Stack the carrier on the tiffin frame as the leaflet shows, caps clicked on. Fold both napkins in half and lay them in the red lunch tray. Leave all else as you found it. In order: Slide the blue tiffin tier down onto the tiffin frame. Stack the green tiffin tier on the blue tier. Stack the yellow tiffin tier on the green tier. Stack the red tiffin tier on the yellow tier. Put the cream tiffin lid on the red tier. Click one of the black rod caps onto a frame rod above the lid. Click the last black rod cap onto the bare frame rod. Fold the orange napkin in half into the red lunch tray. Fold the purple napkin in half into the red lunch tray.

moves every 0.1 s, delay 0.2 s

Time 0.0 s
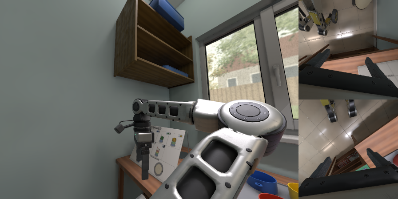C492 R586549258500600500476500597110e575505188 L492547350500600500475500597110e545504303 E576493

hold
R500498500 L500499500
R500495500e500495500 L500495500e500495500
R500490500e500489500 L500489500e500489500
R500485500e500484500 L500484500e500484500
R500480500e500481500 L500480500e500481500
R500476500e499479501 L500476500e499479500
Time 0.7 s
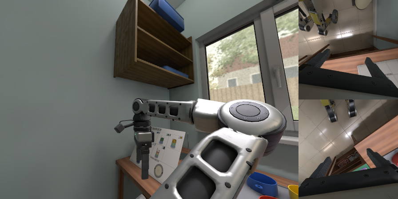C492 R586548258500600500475500597110e575505188 L492546350500600500475500597110e545504303 E576493

R500475500e499479501 L500476500e499479500
R500478500e500480500 L500479500e500480500
R500481500e500480500 L500481500e500480500
R500481500e500480500 L500481500e500480500
R500479500e500480500 L500479500e500479500
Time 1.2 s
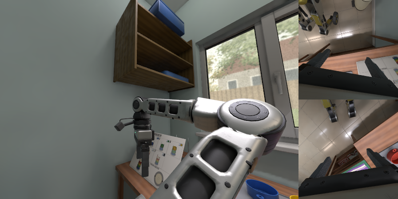C492 R586547258500600500475500597110e575506188 L492545350500600500475500597110e545504303 E576493

R500480500e500480500 L500480500e500479500
R500481500e500480500 L500480500e500480500
R500481500e500480500 L500481500e500481500
R500481500e500481500 L500482500e500481500
R500480500e500481500 L500481500e500481500
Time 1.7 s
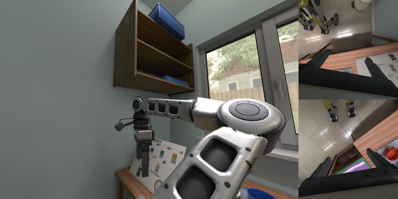C492 R586547258500600500475500597110e575505188 L492545350500600500475500597110e545503303 E576493

R500481500e500481500 L500481500e500481500
R500482500e500481500 L500482500e500481500
R500482500e500481500 L500481500e500481500
R500481500e500481500 L500480500e500481500
R500481500e500481500 L500481500e500481500
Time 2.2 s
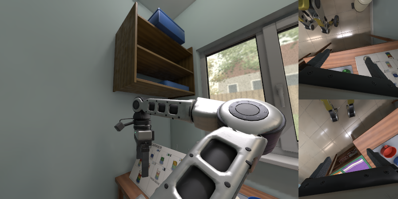C492 R586547258500600500475500597110e575505188 L492545350500600500475500597110e545503303 E576493

R500482500e501481500 L500482500e500481500
R500481500e500480500 L500481500e500480500
R500481500e500480500 L500481500e500480500
R500480500e500480500 L500481500e500481500
R500483500e501482500 L500483500e501482500
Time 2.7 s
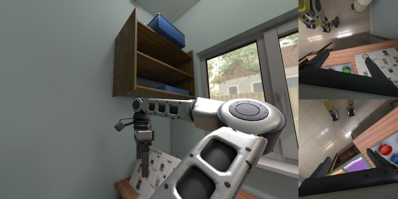C492 R586547258500600500476500597110e575505188 L492545350500600500475500597110e545503303 E576493

R500487500e502483499 L500487500e502483501
R500493500e502489499 L500493500e501489501
hold
L500499500
hold
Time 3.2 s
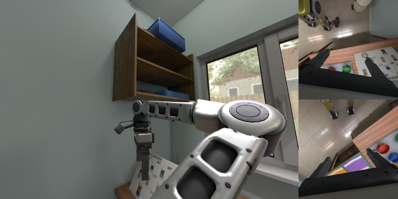C492 R586549258500600500475500597110e576506188 L492547350500600500475500597110e545504303 E576493

hold
hold
R500500498500501500500 L503500500502501501500
R500501495500503500500 L507500501505502503496
R500504491500506500500 L512500501510503505500
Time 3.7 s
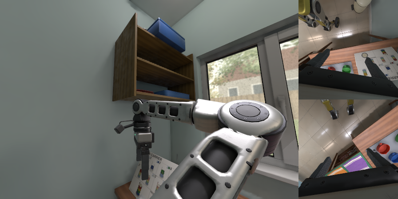C492 R586549258500600500477500597110e576506187 L493547350499600502476498597109e546504302 E576493

R500506489500508500500 L517501501513505506497
R500506487500509500500 L519501501515506507500
R500506486500509500500 L520500502516506507497e521537472
R499506486500509500500 L520499502516505507500e522548480
R500506486500510500500 L521500502516506508500e519554483
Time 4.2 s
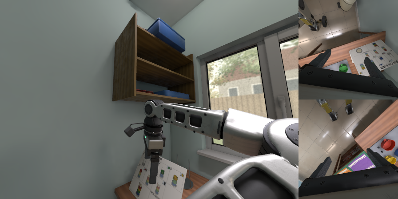C492 R586552251500600500492500600110e576506181 L503547351488595529487470594100e555517288 E576493

R500506486500510500500 L521500501516506508500e513554485
R499507486500509500500 L521499501516506507495e509555486
R499507486500509500500 L521499501516506507500e504554488
R500506486500510500500 L521499502516506507497e499555492
R500506486500510501500 L521499501516506507500e495557494
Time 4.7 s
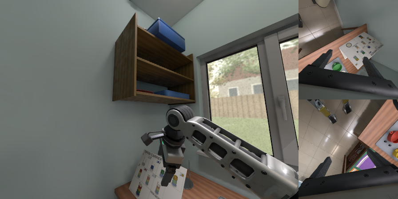C492 R585556243501600500510500599110e576506173 L514547352480579558504441581092e562547279 E576493

R500506486500509500500 L521499501516506508497e490557498
R499507486500509500500 L521499501516506508500e486556501
R499506486500509500500 L521498501516505507497e482553507
R499506486500510500500 L522498501515506507500e479551511
R500506486500510500500 L522498500515506508500e475548517
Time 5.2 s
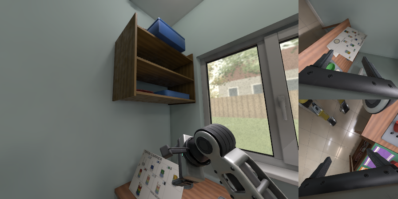C492 R585559236500600500526499596110e575506165 L525546352478557580520423560086e555578279 E576493

R500507486500509500500 L522498500516506508500e471545521
R500507486500509500500 L523498500516506507495e470539517
R500506486499509500500 L523497500516506507500e472532508
R500506486499509500500 L522497499516506508497
R499507486500510500500 L522497498516506508500
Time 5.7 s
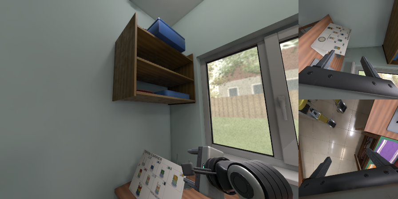C492 R585563229500600500543500590110e573507157 L537545352482527595537413532081e540601287 E576493

R499507486500510500500 L523497498516506507497
R500506486500509500500 L523497498516506507500
R500506486500509501500 L524497498516506508500
R499507486500509500500 L524497498516506508500
R499507486500510500500e494501488 L523497498516506508495
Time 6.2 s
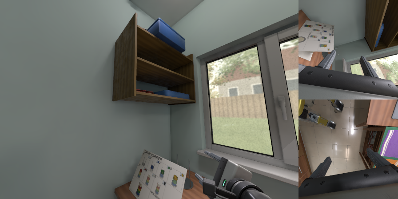C492 R585566221500600500559500581110e572509150 L550543351491495599552415500075e526612290 E576493

R500506486500510500500 L523497497516506507500
R500506487500509500500 L524498497516506507497
R500507486500509500500 L524498496516506508500
R500507486500510500500 L523498496517506508497e481502525
R499506486500510500500 L524497495517506508500e482500526
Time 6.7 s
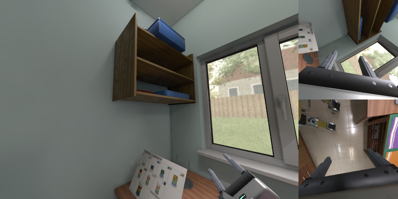C492 R584571212500600500574500567110e569511143 L564542349507461592563430466064e514617300 E576493

R499506486500509500500 L524498496516506508497e485498524
R500507486499509500500 L524498495516506507500
R500507486499509500500 L524499495516506507500
R500506486500509500500 L524499495516506508500
R499507486500510500500 L524499494516506508495
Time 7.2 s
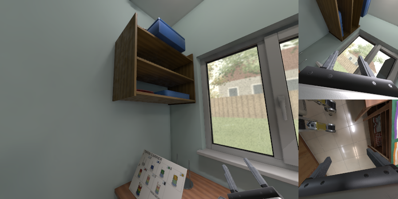C492 R584574205500600500584500554110e566514136 L576541346522439576565451442061e506615313 E576493

R499507486500510500500 L524499494516506508500
R500506486500509500500 L524499494516506508497
R500506486500509500500e492504489 L524500494516506508500
R500507486500509500500 L524500494516506508497
R500507487500509500500 L523500494515506507500
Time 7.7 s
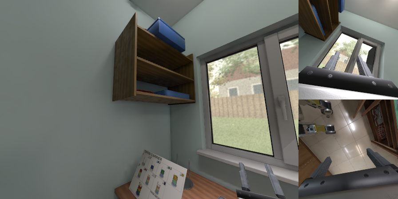C492 R584578197500600500593499536110e562518129 L591541343541423549562485423050e502610326 E576493

R499506488500509500500 L521501494514505507500
R499504490500507500500 L516501495511504506500
R500502494500504500500 L510500497507503503500
L505501499
L501500500501500501500
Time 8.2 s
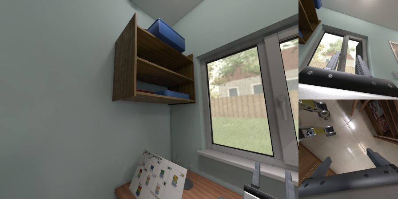C492 R584580192501600501597499525110e558522124 L600541340551419530557506418050e502603335 E576493

R500500500
hold
hold
L502500499500501500500
L507499494501502501500
L513497487502505503500
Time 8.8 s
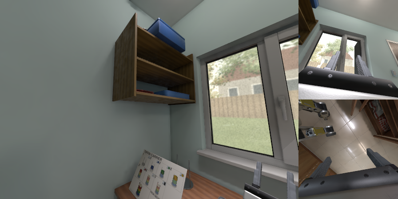C492 R584580192500600500597499525110e558522124 L600541340552420529557507418050e502603335 E576493

L519496480502507505500e510495503
L525495473504510507500
L529493465506512509500
L532493457508514510500
L532493447510517511500e522486503
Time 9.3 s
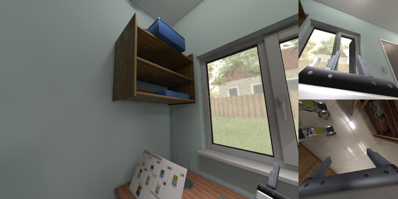C492 R584580192500600500597500525110e558522124 L610539330562423517544516412050e509600336 E576493

L531495439512518513500e524482505
L529497432515519514500e525480504
L524500426518521515500e527478503
L517504422521522515500e527474503
L509510421524522516500e527470503
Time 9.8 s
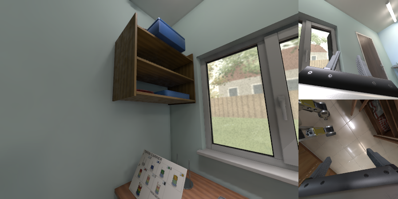C492 R584580192500600500597500525110e558522124 L628536293578443473503546411050e523590337 E576493

L502517424527522516500e526466502
L493523428529522515500e525464501
L486530439531520516500e522462501
L480535451534519516500e519460500
L475539465535517515500e517457499
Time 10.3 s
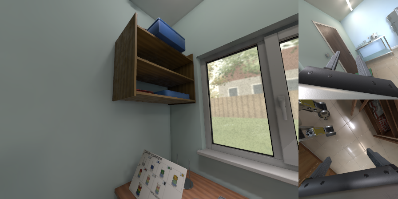C492 R584580192500600500597500525110e558522124 L628544257569486429460574446050e536572337 E576493

L473539479535515515500e514456498
L471538494535514515500e511455497
L471534508535512515500e508458497
L472530520534509514500e503460497
L473523529532507513500e501461496
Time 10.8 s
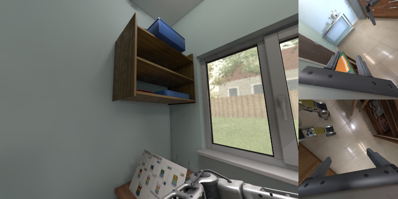C492 R584580192500600500597500525110e558522124 L612566246538559428430569519050e543549336 E576493

L474517535530506513500e499463495
L476509538528504513500e497464494
L477503538526502511500e496468494
L479498537523501510500e495473495
L481495534519500509500e495476495
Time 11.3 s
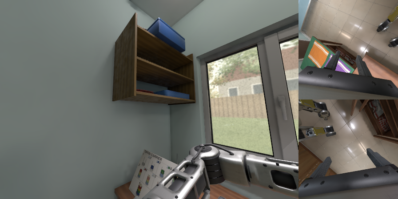C492 R584580192500600501597500525110e558522124 L599574264515594469422530554050e542529334 E576493

L484493530516499508500e495480496
L487493524513499507500e496484496
L490494518510499505500e497488496
L493496512507500503500e497492498
L496498506503500502500
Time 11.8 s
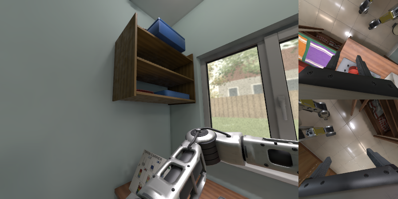C492 R584580192500600500597500525110e558522124 L591571279502600497419503558050e539520332 E576493

L499499501
hold
hold
hold
B500500501
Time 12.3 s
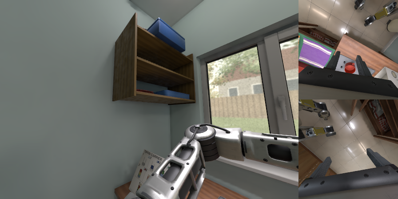C492 R584580192500600500597499525110e558522124 L590570281500600500419500558050e539519332 E576493

B500500506
B500500514
R500500500 B500500523
L500500501 B500500532
B500500540
R500500501 L499500501 B500500547
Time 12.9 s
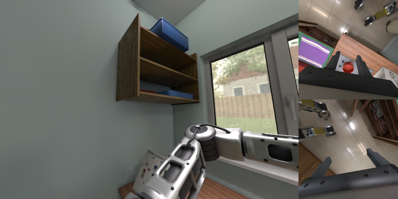C492 R584580192500600501597499525110e560522125 L590570281500600500419500558050e537519333 E576493

B500500553
B500500560
B500500565
L500500501 B500500570
B500500574
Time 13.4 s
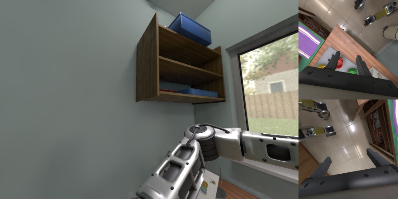C492 R584580192500600500597500525110e561522126 L589570281500600500419500558050e536519334 E576493

R500500501 B500500578
B500500580
B500500581
B500500581
B500500581
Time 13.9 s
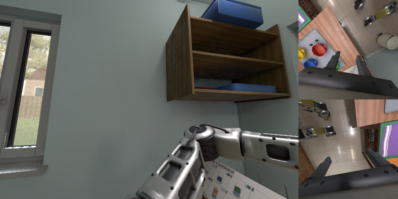C492 R584580192500600500597500525110e559522124 L589570281500600500419500558050e538519332 E576493

B500500580
B500500577
B500500574
B500500570
B500500566
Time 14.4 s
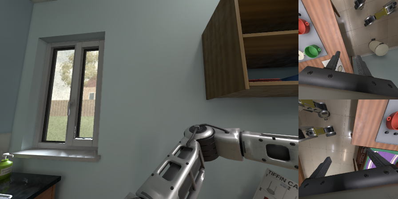C492 R584580192500600500597500525110e561522126 L589570281500600500419500558050e535519334 E576493

B500500560
R500500499 B500500554
L500500499 B500500547
B500500540
B500500532
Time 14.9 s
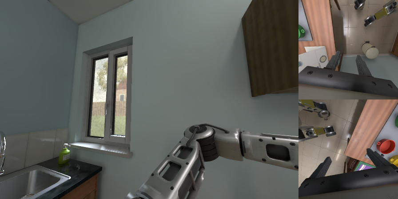C492 R584580192500600500597500525110e560522125 L589570281500600500419500558050e537519333 E576493

B500500523
R500500499 B500500515
L501500499 B500500507
B505500502
L500500499 B515500499
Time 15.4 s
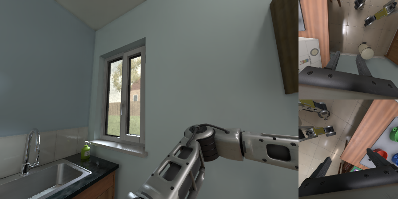C492 R584580192500600500597500525110e558522124 L589570281500600500419500558050e538519332 E576493

B528500499
B540500500
B549500500
B556500500
B561500500
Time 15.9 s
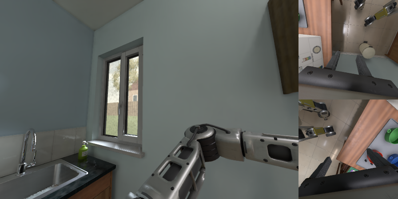C492 R584580192501600501597499525110e561522125 L590570281500600500419500558050e542519333 E576493

B563500500
B562500500
B559500500
B553500499
B544500499
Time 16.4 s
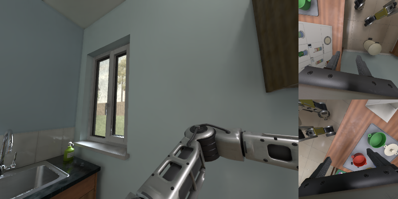C492 R584580192500600500597500525110e561522125 L589570281500600500419500558050e542519333 E576493

B534500500
B522500500
B510500500
B502500497
B499500492
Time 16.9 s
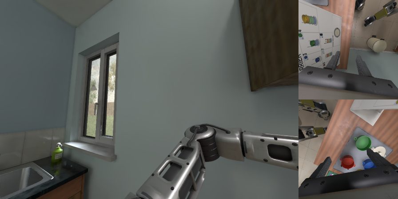C492 R584580192500600500597500525110e558522124 L589571281500600500419500558050e538519332 E576493

B500500484
B501500476
R500500499 B502500469
B502500463
L500500499 B502500456
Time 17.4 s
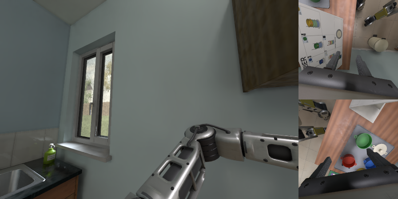C492 R584580192500600500597500525110e557522123 L589570281500600500419500558050e540519331 E576493

B502500450
B502500444
B502500439
B502500434
R500500499 B503500430
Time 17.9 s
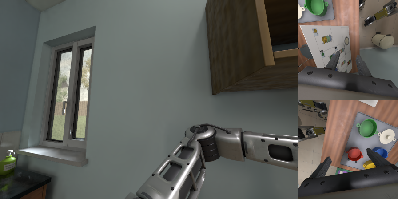C492 R584580192500600501597499525110e556522122 L590570281500600500419500558050e541519331 E576493

B503500427
L501500499 B503500424
R499500500 L500500499500501500500 B503499421
B503499418
L500500500 B503500417
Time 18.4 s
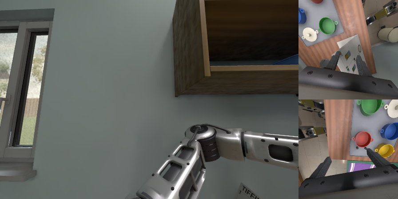C492 R584580191500600501597499525110e558522124 L590570280500600500419500559050e539519332 E576493

B503500417
B503500418
B503500418
B503500419
B503499421
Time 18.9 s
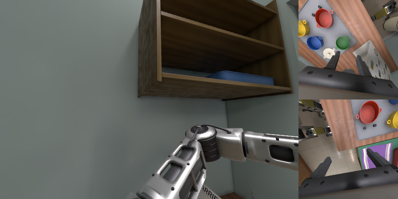C492 R584580191500600501597499525110e558522124 L590570280500600500419500559050e539519332 E576493

B502499425
B502500428
B502500431
B503500436
B503500441
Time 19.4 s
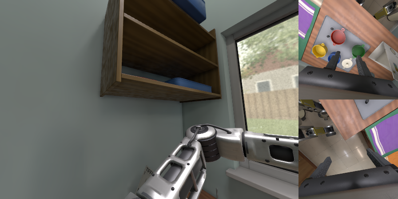C492 R584580191500600501597499525110e555522122 L590570280500600500419500559050e542519330 E576493

B502500446
B501500452
B501500458
R500500501 L500500501 B501500465
B501500472
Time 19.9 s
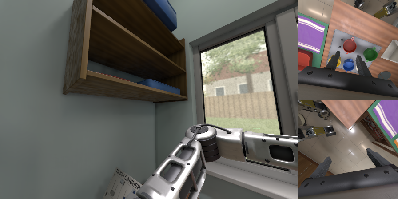C492 R584580191500600501597499525110e556522123 L590570280500600500419500559050e541519331 E576493

L500500501500499500500 B501500479
B501500486
R501500501 L499500501 B500500493
hold
hold
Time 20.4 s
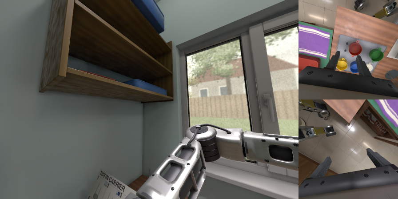C492 R584580192500600501597499525110e558522124 L590570281500600500419500558050e539519332 E576493

hold
hold
E497504
E485523
E466553
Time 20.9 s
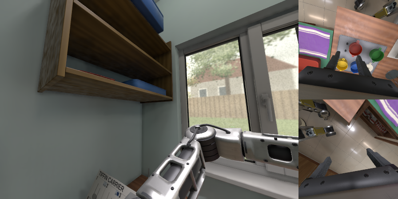C493 R584580192500600500597500525110e559522124 L589570281500600500419500558050e538519332 E575493

E444587
E427614
E418626
E421622
E434601
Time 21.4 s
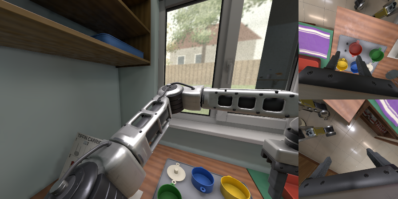C519 R592572217500600501585499552110e587513145 L571562304500600500405500532050e508510339 E559519

E457567
hold
hold
hold
hold
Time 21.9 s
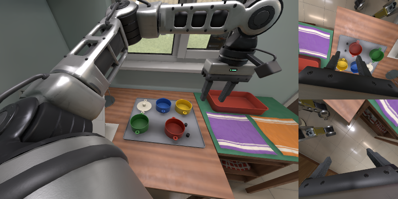C540 R592565242500600501571499570110e605507170 L552555321500600500400500509050e483504340 E545540

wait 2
L498504506500500500497
L497509514500500500494
L494516524
L492522532500500500496
L491526538
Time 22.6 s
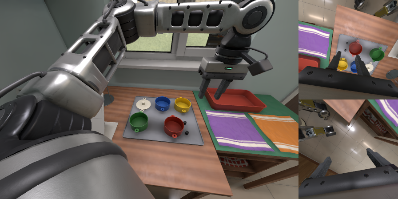C540 R592565242500600501571499571110e605507171 L551558326500600500400500509044e480506342 E545540

L491527540500500500496
L490527540
L490527539500501500496e490512505
L490527540
L491527540501500500496
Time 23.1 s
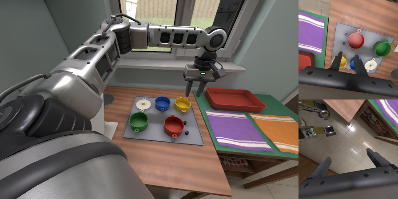C540 R592565242500600501571499571110e605507171 L546572347500600499400500509032e474515346 E545540

L490527540
L490527540500500500495
L490527539
L491527539501501499497
L492526537
